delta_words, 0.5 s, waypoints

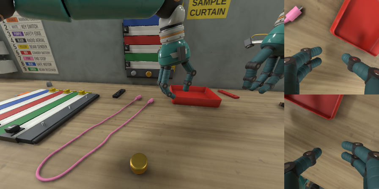R 316 92 273, -25 96 -8, 93 27 27, 37, tips 0 -28 146, 12 27 147, -12 26 147. L 117 121 308, 26 96 6, 93 -27 27, 37, tips 0 28 145, 12 -26 147, -12 -27 146. Base. Head 0 24. Camera 1056, 0 41 91, 100 0 0

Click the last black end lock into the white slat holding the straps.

R right 1 tipaway 0 open 1t500500500i500500500m500500500 L right 1 tipaway 0 open 1t500501500i500500500m500501500 B538420397 E499500
